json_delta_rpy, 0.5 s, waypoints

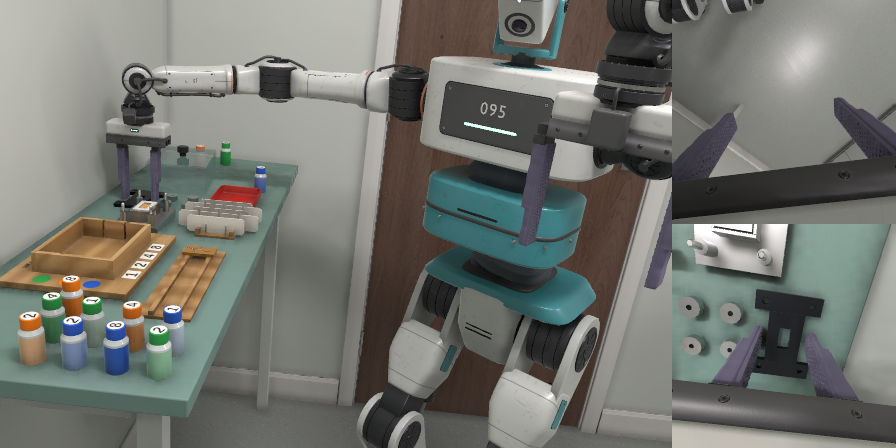R 405 -698 16, 0 0 -100, 63 -77 0, 56. L 445 294 229, 0 0 -100, 0 100 0, 128. Base. Camera 1091 481 457, -71 -61 -34, -67 73 9

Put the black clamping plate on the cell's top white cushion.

{"right": {"position": {"x": 0.0, "y": 0.2, "z": 1.6}, "rotation": {"roll": -0.1, "pitch": -0.2, "yaw": -0.1}, "grip": 0.26}, "left": {"position": {"x": -0.8, "y": 0.5, "z": 0.1}}}
